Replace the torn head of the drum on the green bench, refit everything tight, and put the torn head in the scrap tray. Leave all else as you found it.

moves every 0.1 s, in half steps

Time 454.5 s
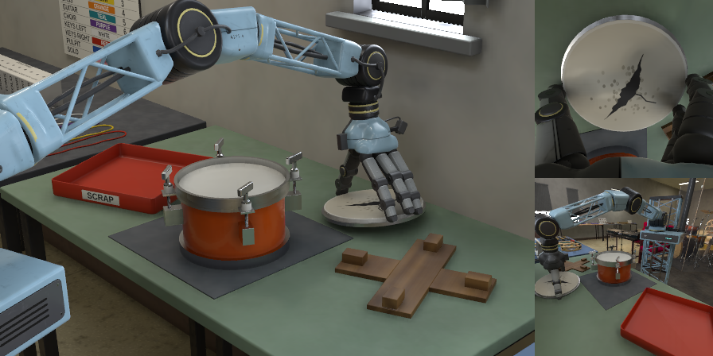C522 R547683662509599485550483415152t500392667i530605670m500619660r470605671e461582596

R516502467
R509502482
R504504491
hold
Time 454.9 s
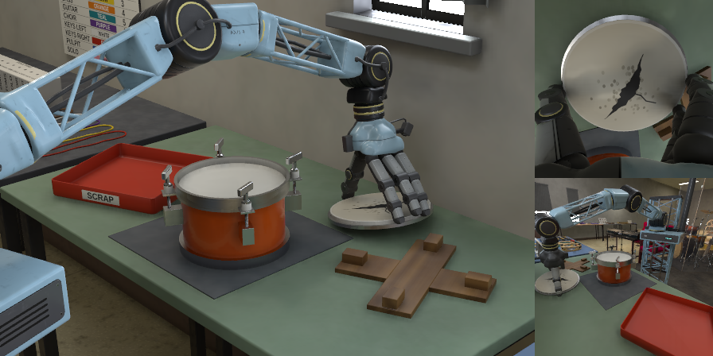C522 R549683658510598483549481415152t500392667i530605670m500619660r470605671e461580595

hold
R506504489
R510504480
R517504468
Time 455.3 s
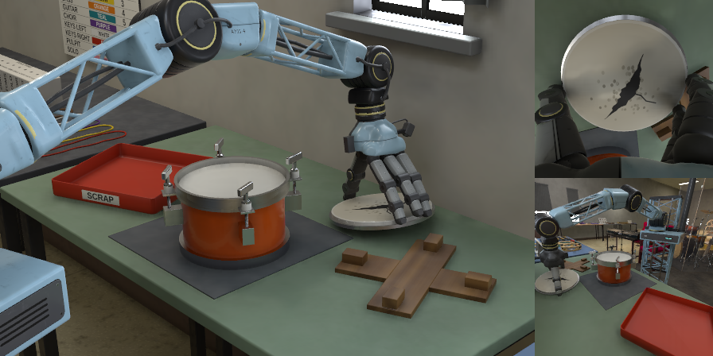C522 R550683657510598483549481415152t500392667i530605670m500619660r470605671e461579595

R520506464
R523506459
R523504459
R521504461
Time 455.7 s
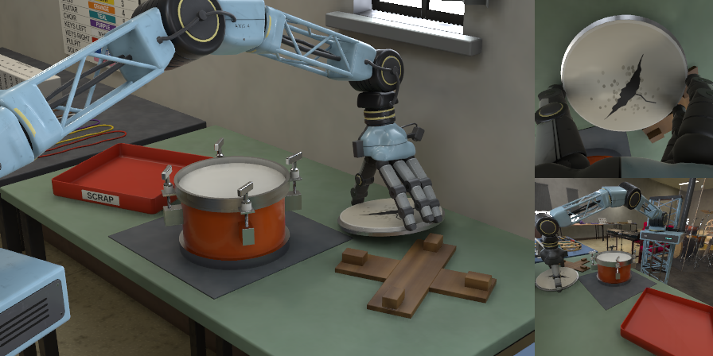C522 R554683649510598484549481415152t500392667i530605670m500619660r470605671e463576592

R517506468
R512506477498500498500
R507508484498500500500
R504508491500500500500
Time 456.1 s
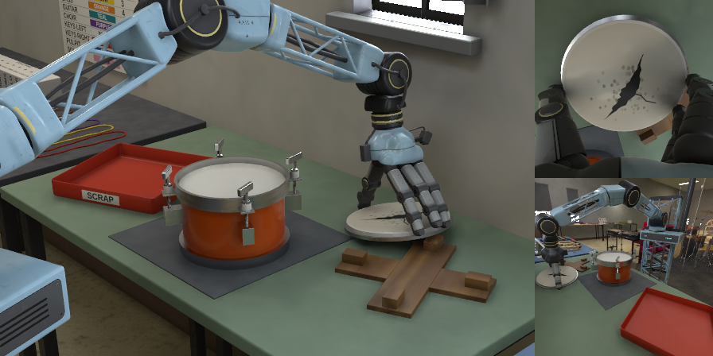C522 R557683645509598484549482415152t500392667i530605670m500619660r470605671e464574591

R503508495500500502500
R502506498500500500500
hold
hold
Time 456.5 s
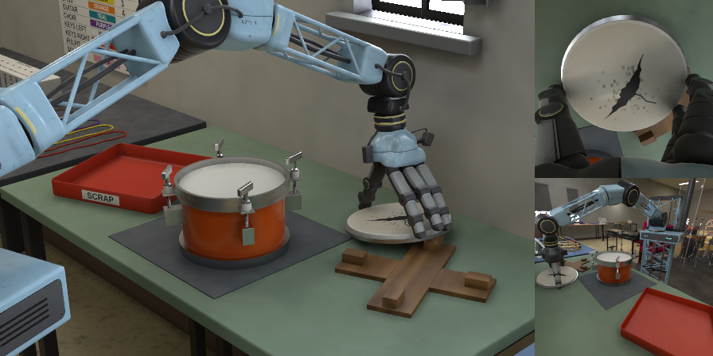C522 R557684645508599486550484415152t500392667i530605670m500619660r470605671e465573590

hold
Rt500504503i500496502r500497502
R500502498t500501500i500499500r500499500
R502500498500502500500t500500499i500501500r500501500
R502498498t500499499i500501499r500501499
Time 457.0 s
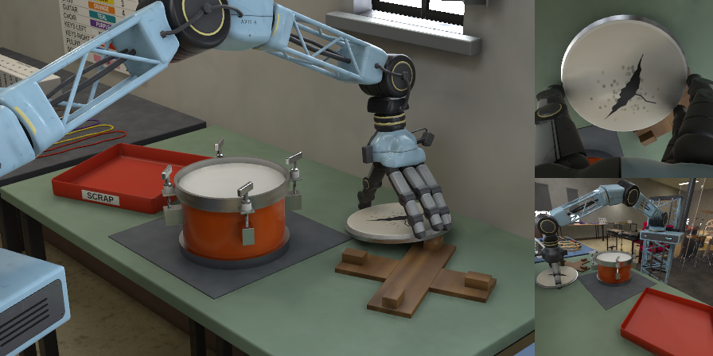C522 R557684644508599486549484414152t500391666i530607670m500619660r470607670e465573590

R502494498502500502500i500501499r500501499
R500488498505498503500t500498499i500501499r500501499
R500478498507494505500t500495496i500504496r500504496
R500470498509486504500t500494495i500508493r500507493
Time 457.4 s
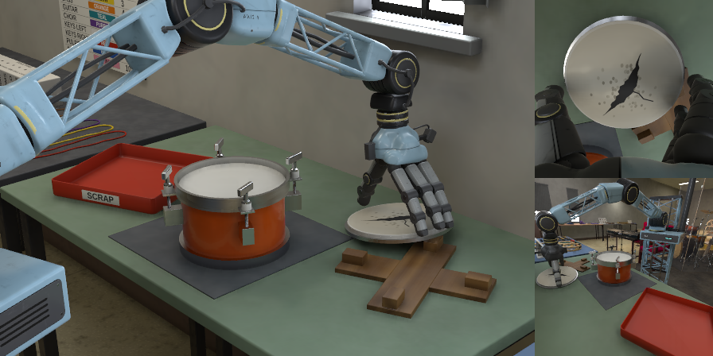C522 R557681644506599490552488415152t500388664i530609668m500619660r470608668e466570588

R500468500510462508500t500492493i500509492r500510491
R500472500510438510500t500492492i500510493r500511492
R504482497508420511500t500495494i500506496r500507495
R500488500508412509500r500503498
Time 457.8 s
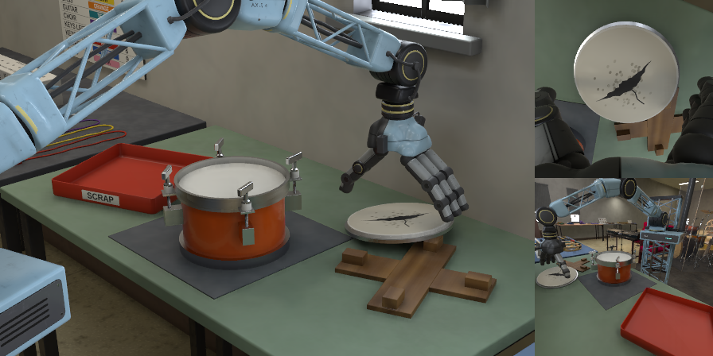C522 R557676644502600498584497446152t500381657i530619660m500619660r470618660e469563582

R500492500505408507500
R500496500503406504500
R500500502500404502500
R498502502500404500500
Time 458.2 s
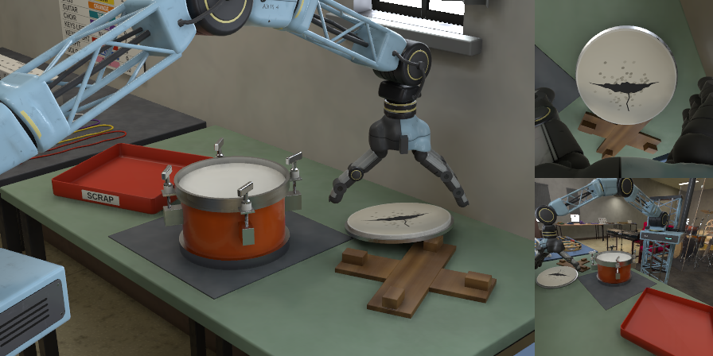C522 R557675645500600500600500501152t500380655i530619660m500619660r470618660e474561577

R500504500500408500500
R500504500500428500500
R500504502498452500500
R500504500500476500500
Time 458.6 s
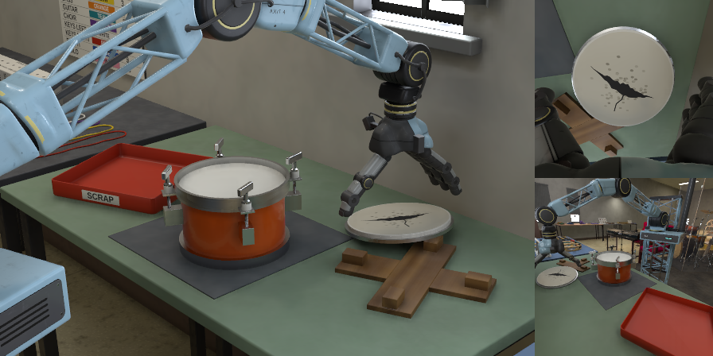C522 R557676645500600500586500550152t500380655i530619660m500619660r470618660e477562574

hold
hold
hold
hold
R498502500493500495500
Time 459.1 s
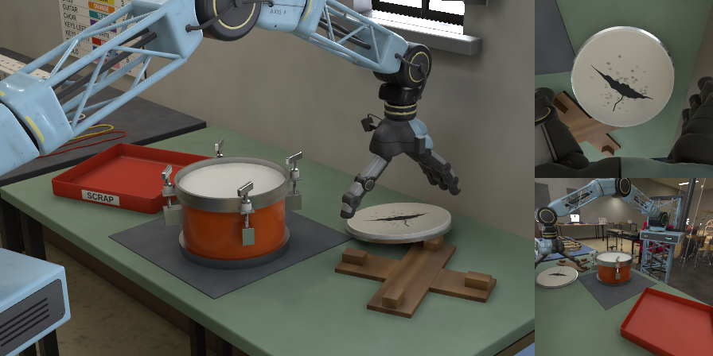C522 R557676645500600500585500553152t500380655i530619660m500619660r470618660e477562574

R496508503488500488500
R495516505483500487500
R498520500484500489500
R504524497489500494500
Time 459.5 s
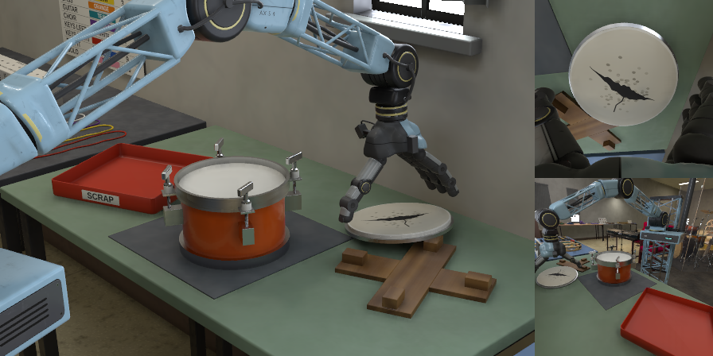C522 R557679645507599491585499553152t500380655i530619660m500619660r470618660e473564579

R502526498495500497500
R501530496
R503528495
R504526497
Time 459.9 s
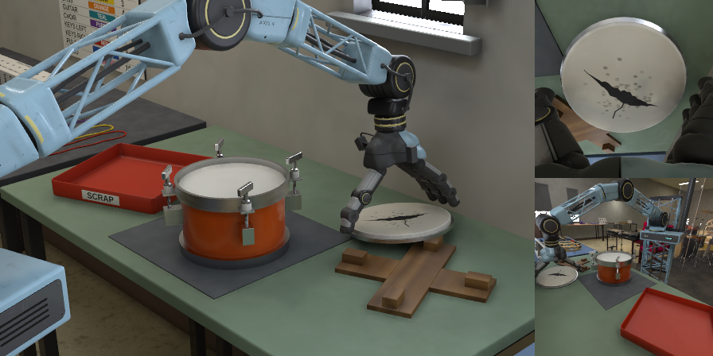C522 R557684644508599489585499553152t500380655i530619660m500619660r470618660e473568581

R504524497
R502518498
R500512498
hold
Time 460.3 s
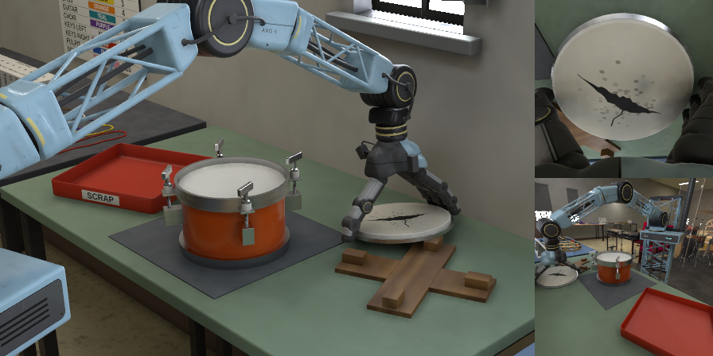C522 R558688644509599489584499553152t500380655i530619660m500619660r470618660e474570581

hold
hold
R500500500t500502502i500498501m500498501r500498501
Rt500505505i500494503m500494503r500494503
Rr500494503
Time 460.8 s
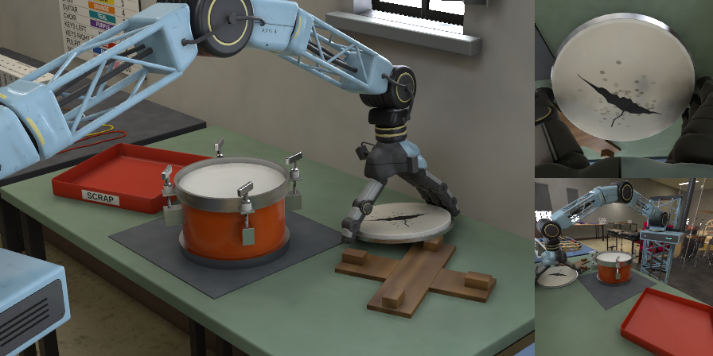C522 R558689644509599489584499553152t500382657i530616661m500617662r470616661e474570581

Ri500494503r500494503
Rt500499499i500495503m500502498r500495504
Ri500495504r500495504
Ri500495504m500502499r500499500
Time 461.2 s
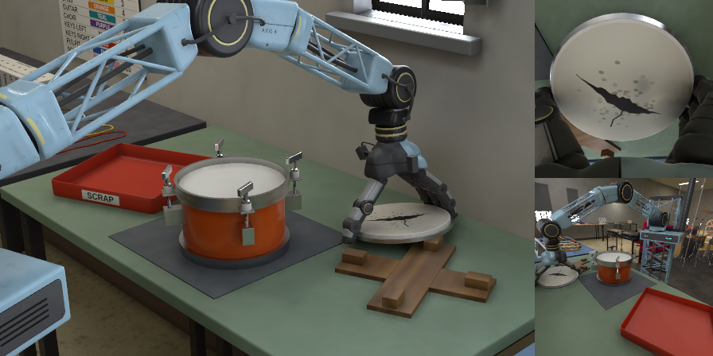C522 R558688644509599489584499553152t500382657i530610665m500615662r470610665e474570581

R500500500t500502501i500500499m500499500r500499500
Rt500508506i500499500m500496503r500497502
Rt500515510i500496502m500492505r500493505
Rt500518511i500492504m500491505r500489506
Rt500516510i500491505m500492505
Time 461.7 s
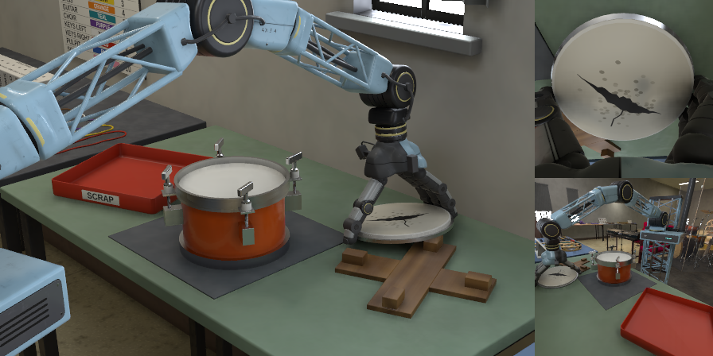C522 R558688644509599489584499553152t500385659i530609665m500613663r470610665e474570581

Rr500489506
hold
hold
Ri500493504
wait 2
R500500500
R500496500
R500492500502500502500
R502486500507500503500
R502480498509500504500
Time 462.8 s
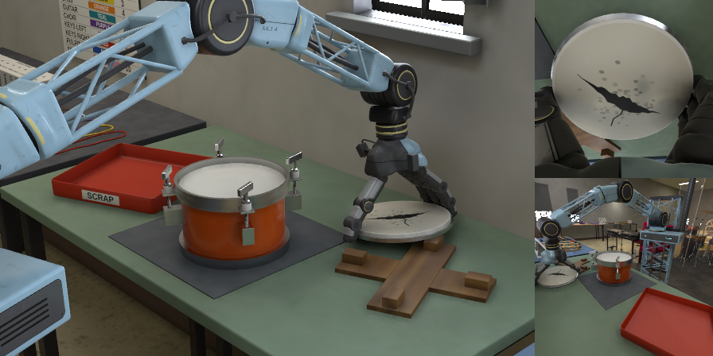C522 R558687644508599491585498553152t500385659i530609665m500613663r470609665e474569580

R502476498511500506500
R500472500511500506500
R502468498509500506500
R500470498509500506500
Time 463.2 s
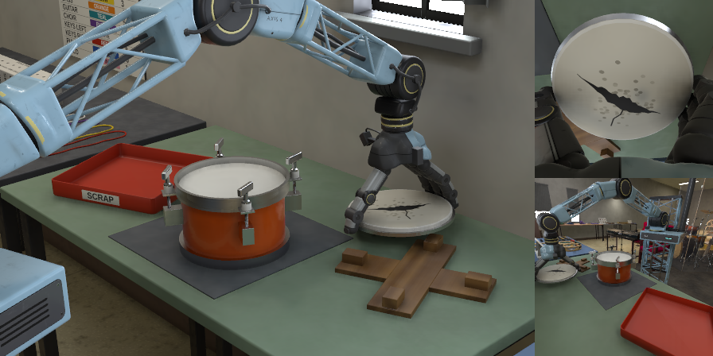C522 R558682644504600498585498553152t500385659i530609665m500613663r470609665e476564576

R500474498
R502476498505500503500
R500486500502500502500
R500494500
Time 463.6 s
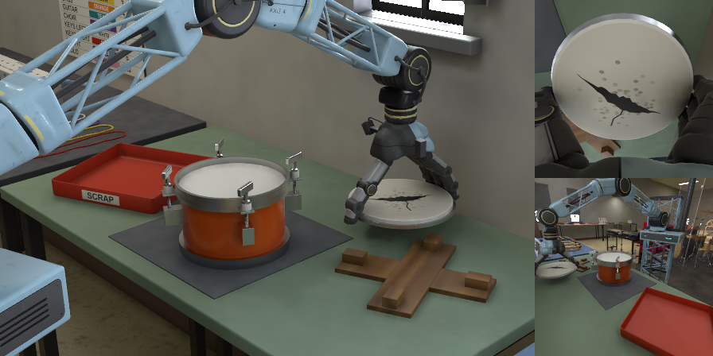C522 R558677644502600501585498553152t500385659i530609665m500613663r470609665e477561573

hold
hold
hold
R500492500
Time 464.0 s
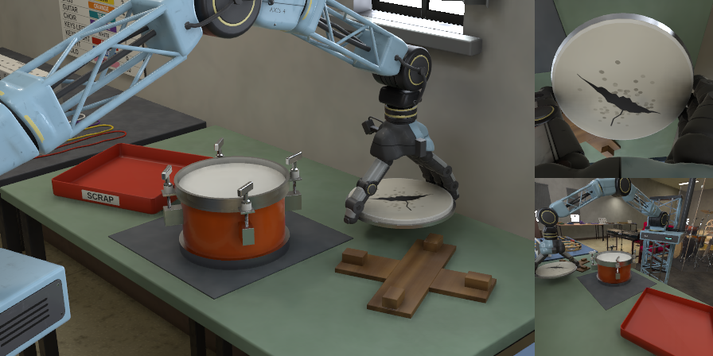C522 R558677644502600501585498553152t500385659i530609665m500613663r470609665e477560573

R500480500t500514509m500492505
R500464500
R500452500
R500438500
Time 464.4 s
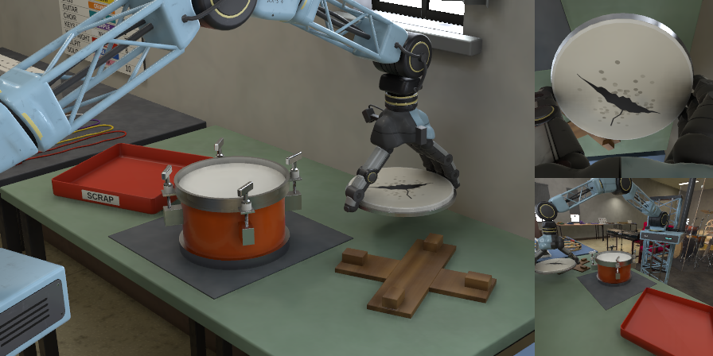C522 R558670644502600501585498553152t500384659i530608666m500613663r470609666e476557572

R498426498
R500412500
R498400500
R491392506
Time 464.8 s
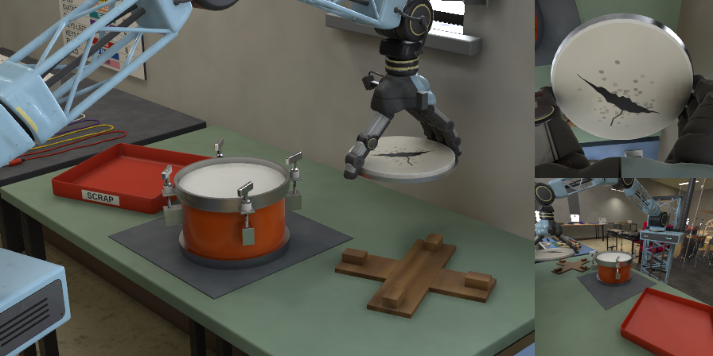C522 R558652644502600502585497553152t500384659i530608666m500613664r470609666e473550570

R477394510
R448418526500502500500
R420448539500504500500
R399476549498506500500
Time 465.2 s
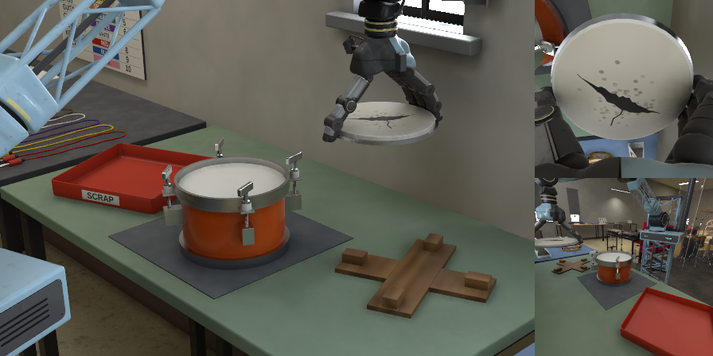C522 R546637650502600502586497552152t500384659i530608666m500613664r470609666e466540569

R394490552498506500500
R394500552498506502500
R394502552500504502500
R394498552500504500500
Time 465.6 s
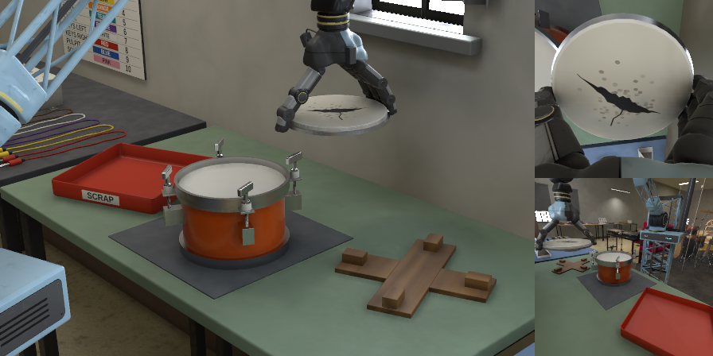C522 R528637659502600501587498548152t500384659i530608666m500613664r470609666e454533574

R394498552500504500500
R394498552500506500500
R394500552
R394500552500504502500
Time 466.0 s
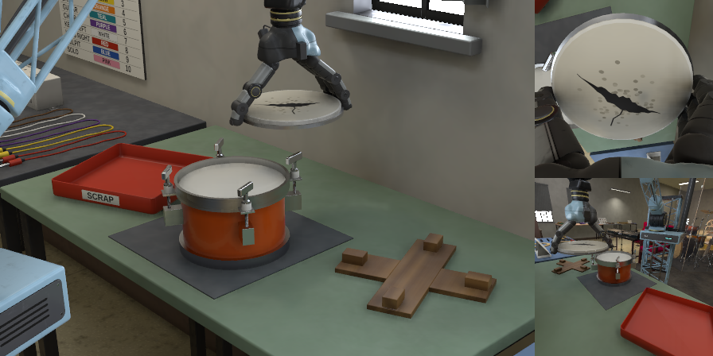C522 R504637670502600501589497545152t500384659i530608666m500613664r470609666e443529578

R394498552500504502500
R396498552500506502500
R394498552500506500500
R394500552500504500500
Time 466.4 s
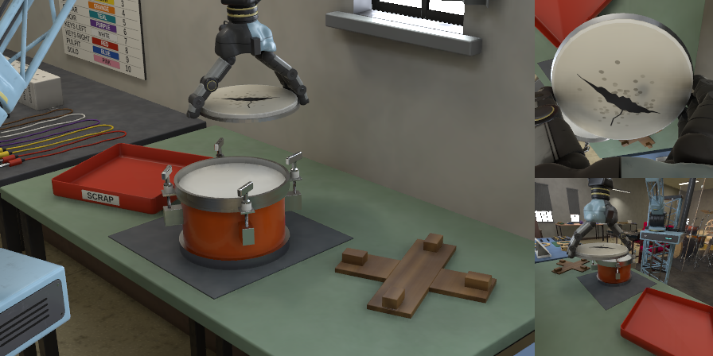C522 R482637681502600501591498542152t500384659i530608666m500613664r470609666e433528583

R393500550500504500500
R395500550500504502500
R394500552500506502500
R394500552500506500500
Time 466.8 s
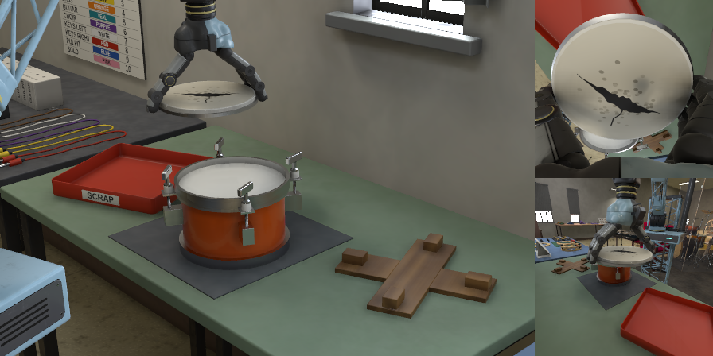C522 R461637691502600501592498538152t500384659i530608666m500613664r470609666e422529588

R394500552
R395510550500504500500
R402526551502504502500
R411550545500504502500
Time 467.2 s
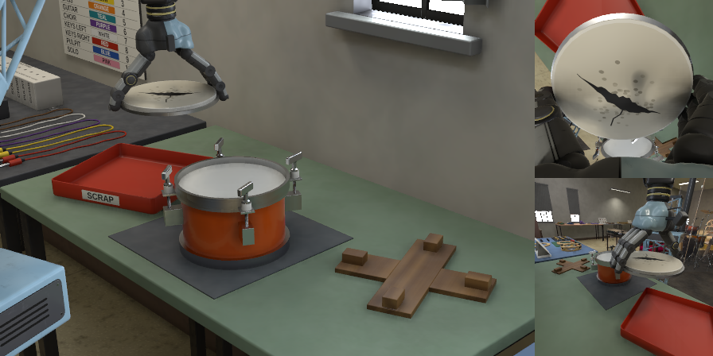C522 R443639700502600501593498536152t500384659i530608666m500613664r470609666e412534594

R420568539500504500500
R429586535500504500500
R435594532
R442598529502502500500t500514508i500492504m500493504
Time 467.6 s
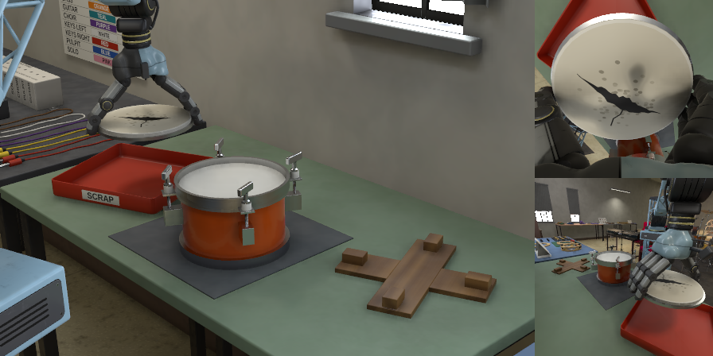C522 R427657709502600500594498533152t500384659i530608666m500613664r470609666e406544602

R446598526502502500500
R459594520
R472588513502502502500
R489578504
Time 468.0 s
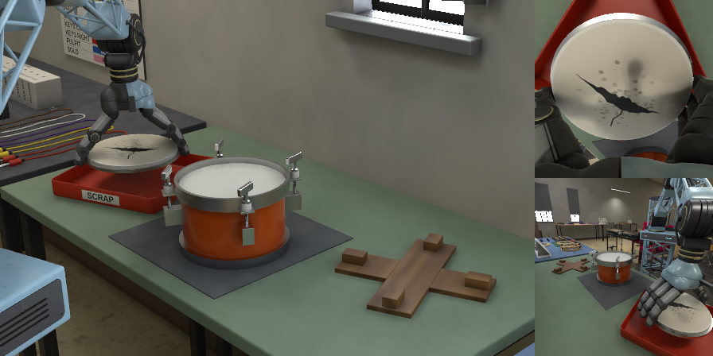C522 R419676712502600501595498532152t500384659i530608666m500612664r470609666e402556608

R496568501
R500554500
R500542500
R502526500
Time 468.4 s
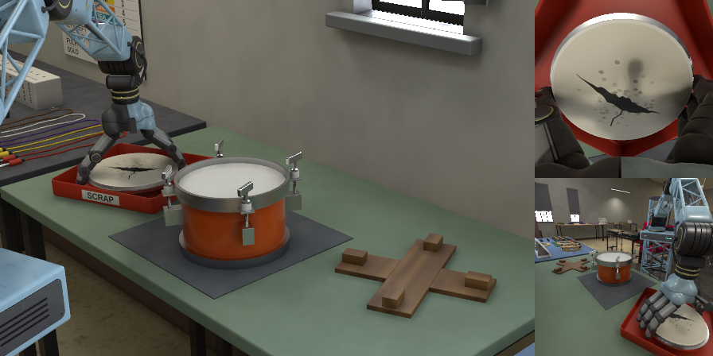C522 R419687713502600501595498532152t500384659i530608666m500612664r470609666e402562611

R502516500
hold
hold
hold
hold
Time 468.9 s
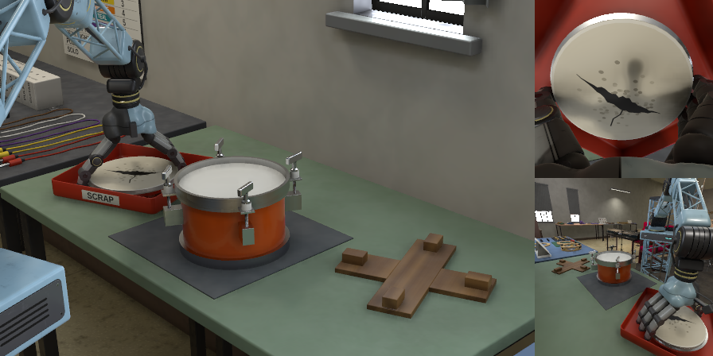C522 R419688713502600501595498532152t500384659i530608666m500613663r470609666e402563611

hold
Rt500507505i500497502m500497502r500495503
Rt500499500i500500501m500500501r500500501
Ri500501500m500501500r500501500
R500500498t500500499i500501499m500501499r500501499
Ri500501499m500501499
Rt500499499i500507496m500504497r500506496
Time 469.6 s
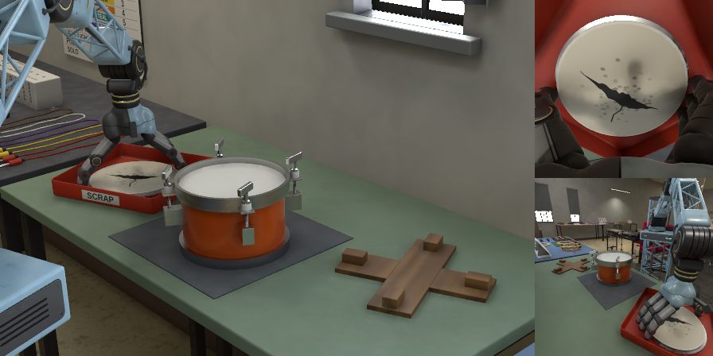C522 R419688712502600501595498532152t500384658i530609665m500614663r470610665e402563611

Ri500508496r500508495
R500500500t500498499i500507496m500504498
Rt500498499
Rt500499499r500502499
Ri500501499
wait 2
R498498500
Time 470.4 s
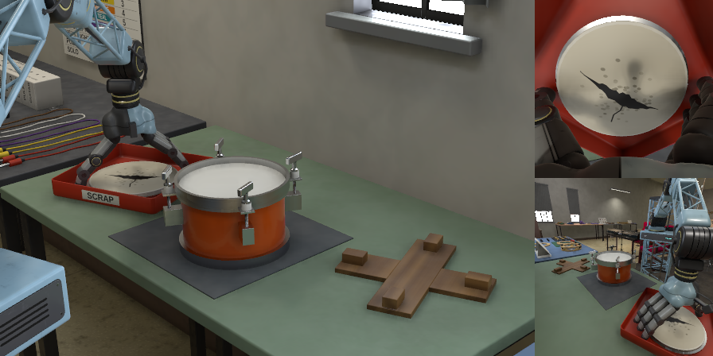C522 R419688712502600501595498532152t500381656i530618661m500619660r470619660e402563611

R498496500
R500490500
R502480498
R502466498
